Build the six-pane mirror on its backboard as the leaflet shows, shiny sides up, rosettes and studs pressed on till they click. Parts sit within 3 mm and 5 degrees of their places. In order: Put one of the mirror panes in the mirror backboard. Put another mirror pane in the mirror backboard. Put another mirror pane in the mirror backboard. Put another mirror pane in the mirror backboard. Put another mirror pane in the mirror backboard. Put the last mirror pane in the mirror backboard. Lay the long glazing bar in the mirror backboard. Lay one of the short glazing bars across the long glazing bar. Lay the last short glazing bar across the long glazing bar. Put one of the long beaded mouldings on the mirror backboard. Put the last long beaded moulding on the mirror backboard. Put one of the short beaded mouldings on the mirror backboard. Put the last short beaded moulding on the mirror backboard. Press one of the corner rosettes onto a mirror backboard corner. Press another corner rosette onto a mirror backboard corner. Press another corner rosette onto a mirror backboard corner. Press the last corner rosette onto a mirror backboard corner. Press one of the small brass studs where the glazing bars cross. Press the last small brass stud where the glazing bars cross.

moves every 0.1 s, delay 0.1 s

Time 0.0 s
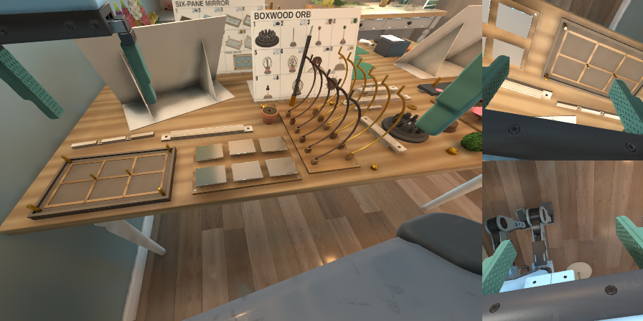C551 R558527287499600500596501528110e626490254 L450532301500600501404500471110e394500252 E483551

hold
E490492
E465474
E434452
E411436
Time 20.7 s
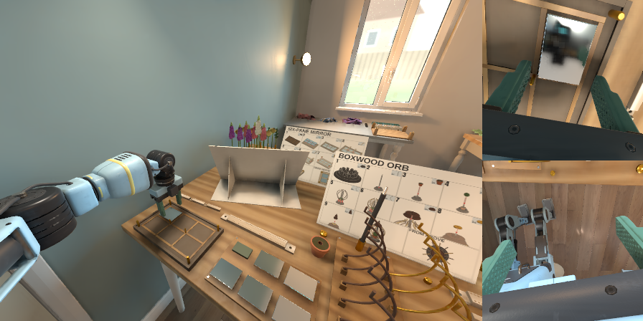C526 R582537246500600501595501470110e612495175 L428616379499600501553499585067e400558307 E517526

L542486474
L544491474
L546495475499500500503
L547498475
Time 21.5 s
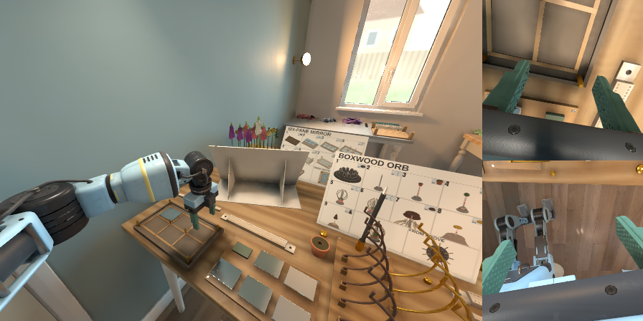C526 R582537246500600501595501470110e612495175 L471610355500600500553500585070e408557310 E517526

L547500476
L547499475
L547499475
L546500476
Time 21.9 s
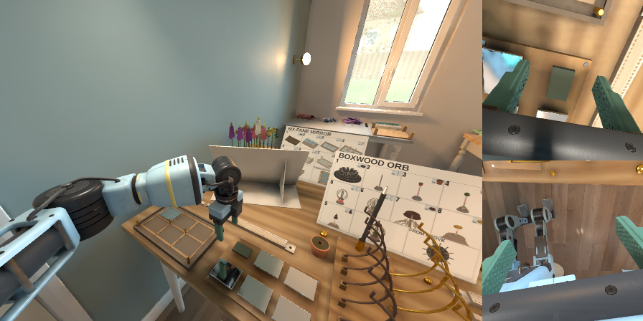C526 R582537245500600501595501470110e612494175 L489610345500600500553500585070e417557312 E517526

L546500475
L546499475
L543501478
L536505481
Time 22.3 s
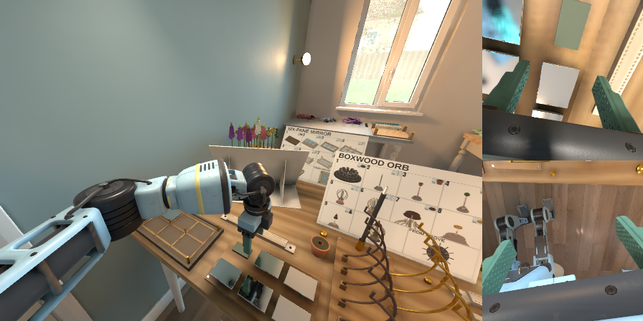C526 R582537245500600501595501470110e612494175 L509610334500600500553500585070e433557313 E517526

L524510487
L511515494
L502515499
hold
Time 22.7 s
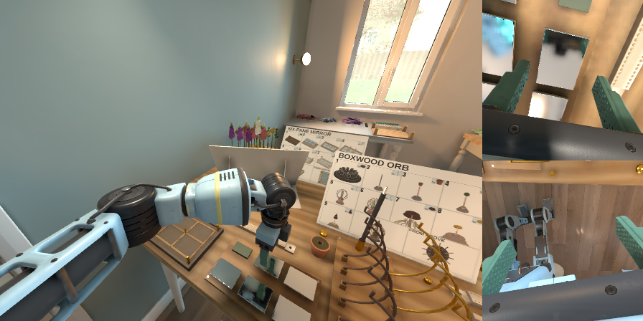C526 R582537245500600501595501470110e612494175 L518616330500600500553500585070e443561312 E517526

hold
L500499500501500500500
hold
hold
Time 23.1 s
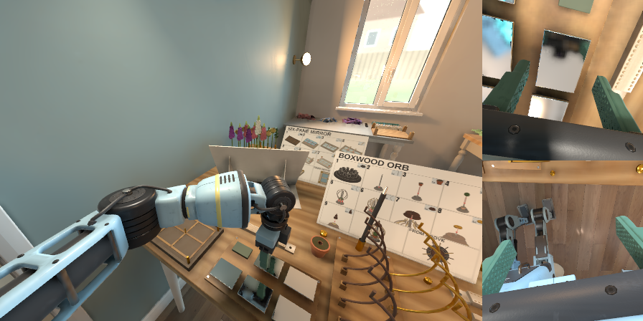C526 R582537245500600501595501470110e612495175 L518616330500600500553500585070e443561312 E517526

hold
hold
L501511499
L501522498
L501522498
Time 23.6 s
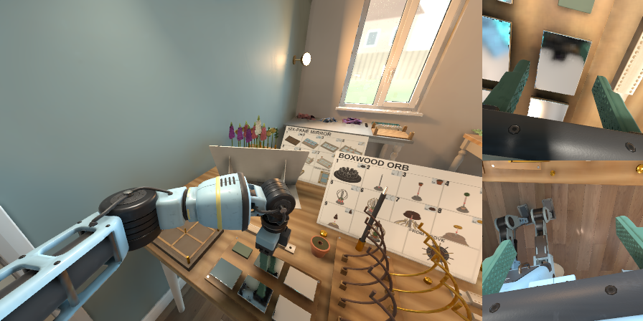C526 R582537245500600501595501470110e612495175 L518621329500600500553500585070e443563312 E517526

L501515499
L500508499
hold
hold
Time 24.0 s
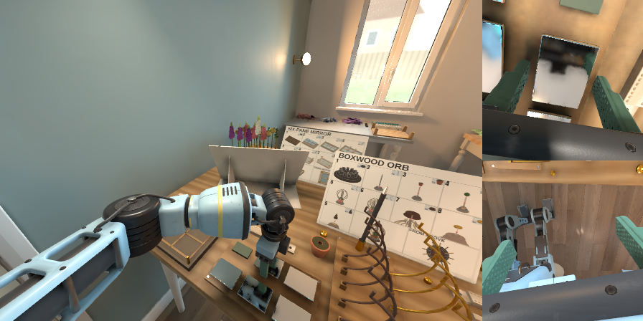C526 R582537245500600501595501470110e612495175 L518625329500600500553500585070e443565311 E517526

hold
L500500500500499500460
L500500500500499500460
L500500500500500500460
L500500500500500500460
L500500500500500500490
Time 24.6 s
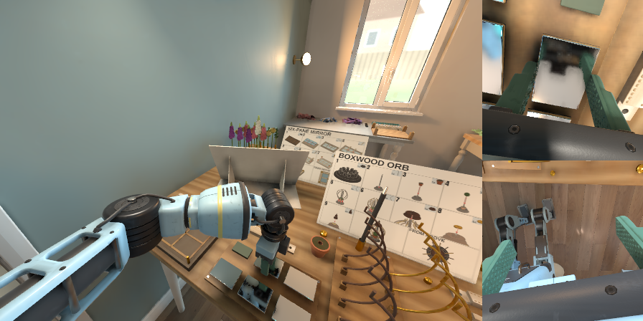C526 R582537245500600501595501470110e612495175 L518625329500600501552500585055e443565311 E517526

L500500500500500500490
L500500500500500500490
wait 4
L499488501
L496477502
L486474506
L475476512e477484504
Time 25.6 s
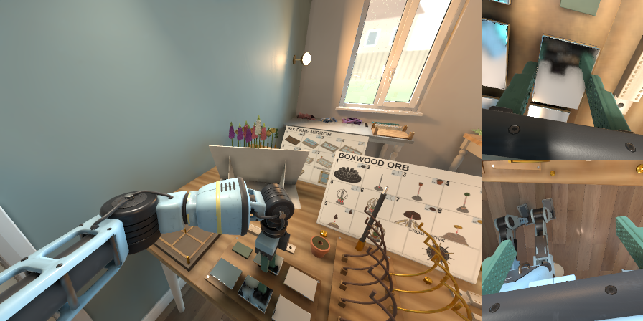C526 R582537245500600501595501470110e612494175 L517620329500600501552500585055e442563312 E517526

L464481518499500500500
L457486523
L453493525
L453498526
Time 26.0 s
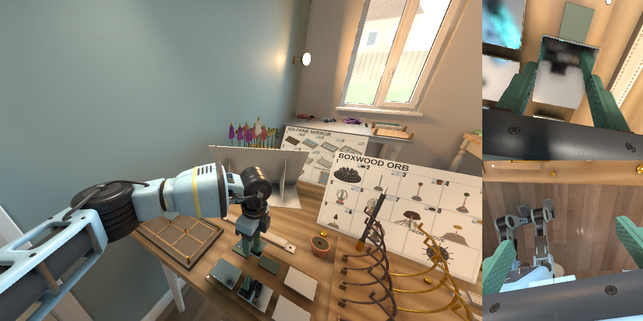C526 R582537246500600501595501470110e612495175 L503612337500600500552500585055e429558313 E517526

L453500526
L453500526
L453500526
L453501526
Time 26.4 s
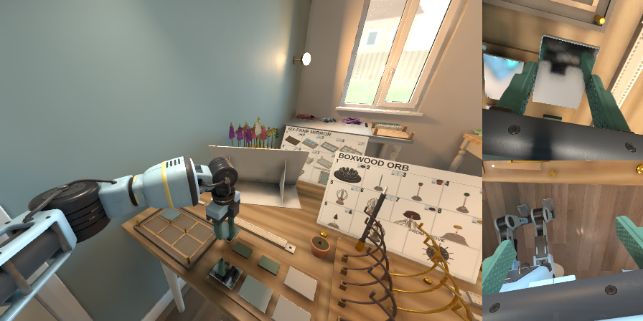C526 R582537246499600501595501470110e612495175 L482611348500600500552500585055e414558311 E517526

L453500526
L454500526
L453500526
L454501525e486496495
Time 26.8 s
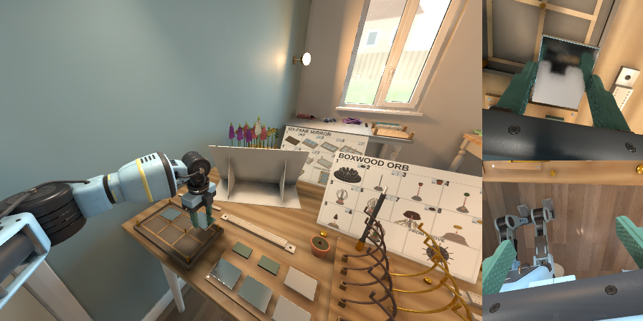C526 R582537246500600501595501470110e612495175 L461611360500600500552500585055e403557308 E517526

L459503523e489496495
L468506518501500500500
L482513510
L494517504
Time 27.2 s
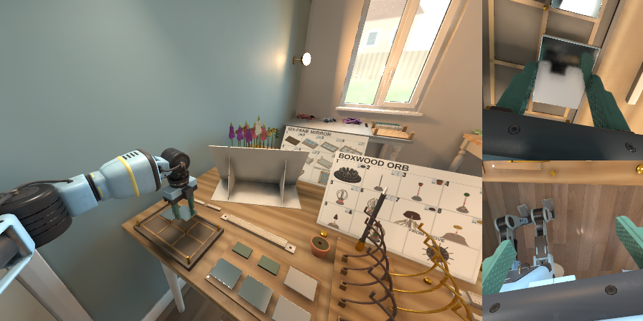C526 R582537246500600501595501470110e612495175 L442613371500600500552500585055e399557306 E517526

L500512501
hold
hold
hold
